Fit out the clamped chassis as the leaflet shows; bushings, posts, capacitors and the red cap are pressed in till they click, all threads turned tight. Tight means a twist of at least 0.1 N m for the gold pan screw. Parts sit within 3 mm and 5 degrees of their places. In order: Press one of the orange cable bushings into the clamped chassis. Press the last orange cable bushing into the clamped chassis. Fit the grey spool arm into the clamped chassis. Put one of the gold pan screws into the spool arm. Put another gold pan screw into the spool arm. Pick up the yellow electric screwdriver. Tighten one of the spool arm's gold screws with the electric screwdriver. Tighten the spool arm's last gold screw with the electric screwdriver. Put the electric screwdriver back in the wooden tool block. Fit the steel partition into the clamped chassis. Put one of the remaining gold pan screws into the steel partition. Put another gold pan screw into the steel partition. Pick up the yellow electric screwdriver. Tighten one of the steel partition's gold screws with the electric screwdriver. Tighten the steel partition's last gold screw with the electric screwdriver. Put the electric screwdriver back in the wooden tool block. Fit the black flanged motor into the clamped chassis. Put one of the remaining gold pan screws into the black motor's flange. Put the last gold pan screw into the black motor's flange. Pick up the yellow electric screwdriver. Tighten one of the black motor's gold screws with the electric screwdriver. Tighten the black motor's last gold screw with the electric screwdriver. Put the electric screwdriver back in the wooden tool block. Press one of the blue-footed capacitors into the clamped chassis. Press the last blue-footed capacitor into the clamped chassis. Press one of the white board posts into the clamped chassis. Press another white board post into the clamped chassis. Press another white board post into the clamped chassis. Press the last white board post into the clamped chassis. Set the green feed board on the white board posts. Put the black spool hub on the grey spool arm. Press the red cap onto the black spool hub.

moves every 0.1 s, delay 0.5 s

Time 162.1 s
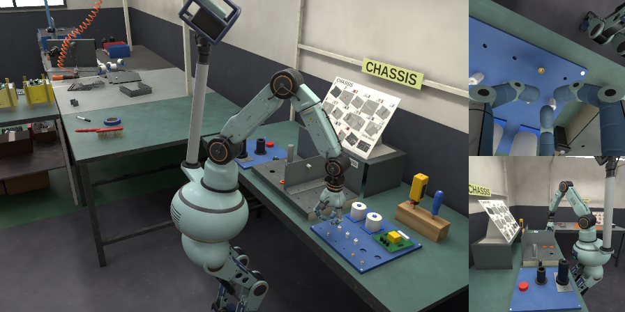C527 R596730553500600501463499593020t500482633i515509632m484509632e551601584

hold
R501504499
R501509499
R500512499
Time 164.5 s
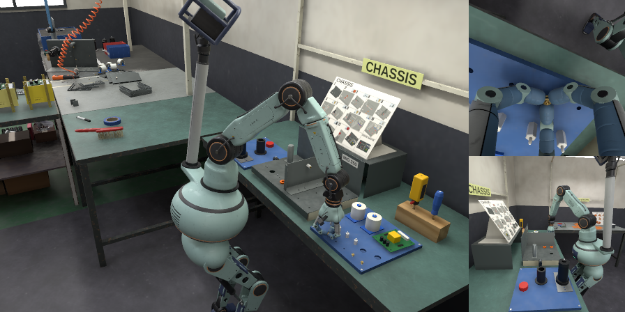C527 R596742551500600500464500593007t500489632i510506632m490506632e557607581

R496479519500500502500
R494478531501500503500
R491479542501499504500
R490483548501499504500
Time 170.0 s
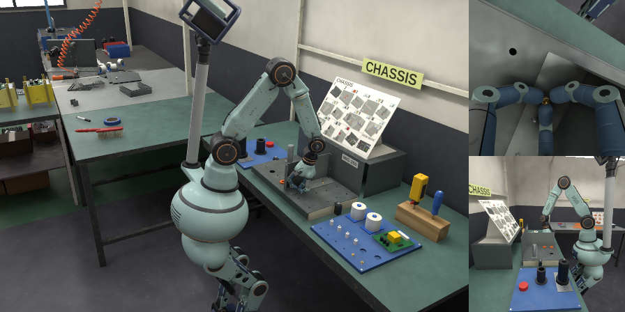C527 R576732621478597505464487592011t500487632i512506632m487506632e546595616

hold
R500499500
R501495500
R503489499
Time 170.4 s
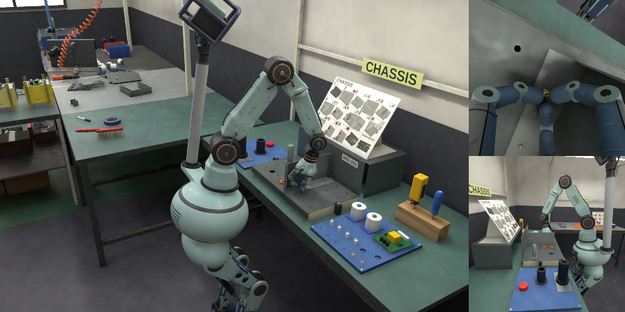C527 R577730621478597505464487592013t500485632i513507632m487507632e545594616

R505484499500501500500
R507481499500503500500
R514478497502509500500
R522475496504515500500
R532473495505520499500
R538471494506522499500
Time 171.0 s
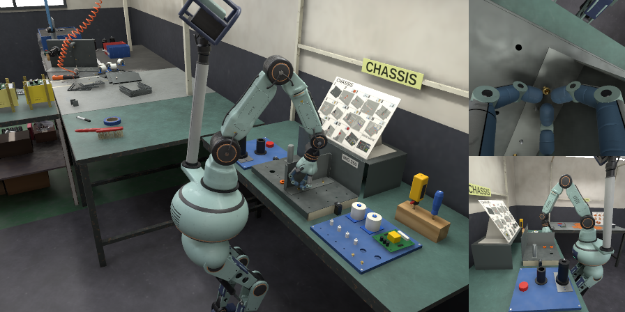C527 R577726621478598505464487592013t500485633i513507632m487507633e542593615

R542471493507523498500
R543473493507522497500
R544474493506522496500
R544475493506522495500
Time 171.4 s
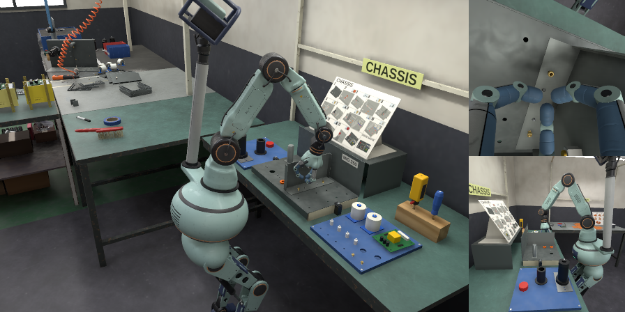C527 R585716620480597512480484597013t500485633i513507632m487507632e539590612

R544476493506522495500
R544477493506523495500
R544477494505524494500
R544478495504524493500
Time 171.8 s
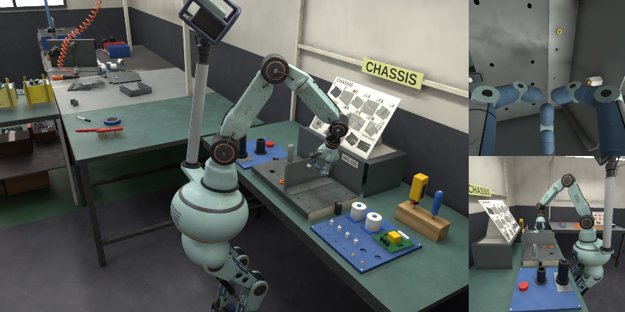C527 R606702617492596528516473595013t500485633i513507632m487507632e541591608

R540481496503520494500
R535484497502516496500
R525488498501509497500
R515493499501504498500
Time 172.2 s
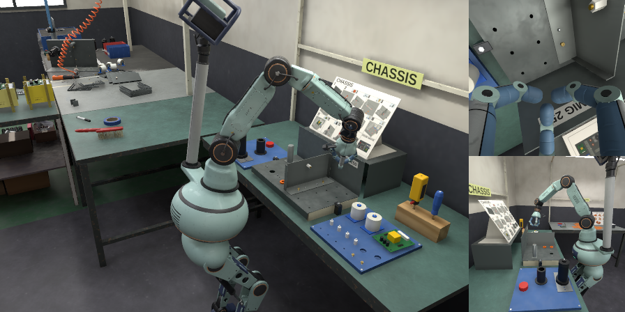C527 R626691614511593536545463581013t500485633i513507632m487507632e543593605

R507496499
hold
hold
hold
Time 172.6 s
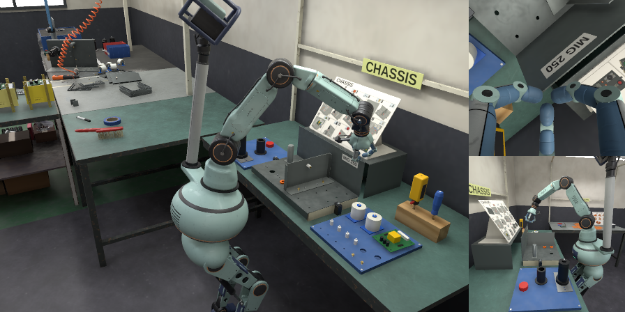C527 R640685613524591535560458568013t500485633i513507632m487507632e546595604

Rt500497502i503502502m497502502
Rt500483511i515509511m485509511
Rt500460517i536521517m464521517
Rt500447512i546526513m454526513
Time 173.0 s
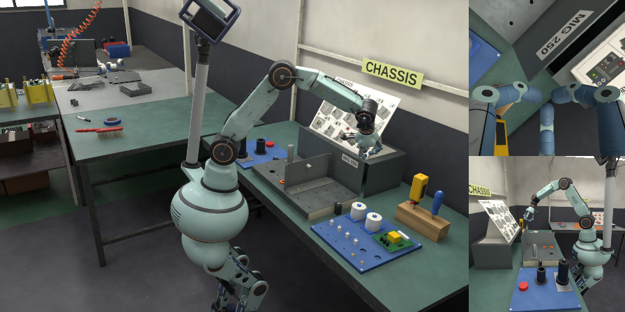C527 R643683612526590535561457567013t500485633i513507632m487507632e547595604

Rt500452503i541524504m459524504
Rt500470497i528516497m472516497
Rt500486497
hold
Rm498501499
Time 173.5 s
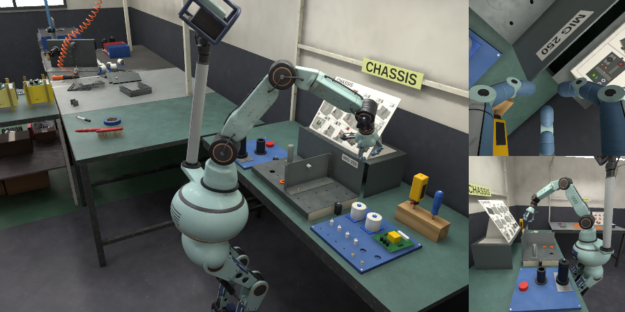C527 R643683612526590535560457567066t500458648i535520647m465520647e547595604

B499498500
B498494500
B496489500
B494483500
